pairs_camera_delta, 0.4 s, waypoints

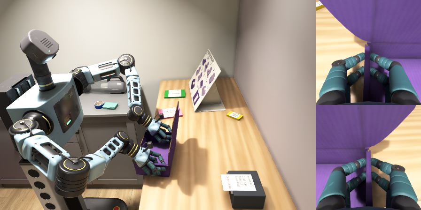R 16 279 1009, 80 58 14, -21 50 -84, 4, tips 19 -10 126, 19 10 127, -19 10 127, -19 -10 126. L 63 171 1198, 79 59 16, -20 50 -84, 3, tips 19 7 128, 19 -12 129, -19 -12 129, -19 7 127. Base. Camera 1643, -9 -86 -51

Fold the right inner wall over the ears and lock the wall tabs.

R: position x=+1 y=+0 z=+1 rotation rx=+0.0 ry=-0.3 rz=+0.2 grip=+1 thumb thumb_x=+0 thumb_y=-2 thumb_z=+0 index index_x=+0 index_y=+2 index_z=+0 middle middle_x=+0 middle_y=+2 middle_z=+0 ring ring_x=+0 ring_y=-2 ring_z=+0 | L: position x=+3 y=+10 z=+6 rotation rx=-0.7 ry=+1.7 rz=-2.0 grip=-3 thumb thumb_x=+0 thumb_y=-17 thumb_z=-9 index index_x=+0 index_y=+32 index_z=-20 middle middle_x=+0 middle_y=+31 middle_z=-20 ring ring_x=+0 ring_y=-25 ring_z=-17 | base forward=+0 left=+0 turn_left=+0.0
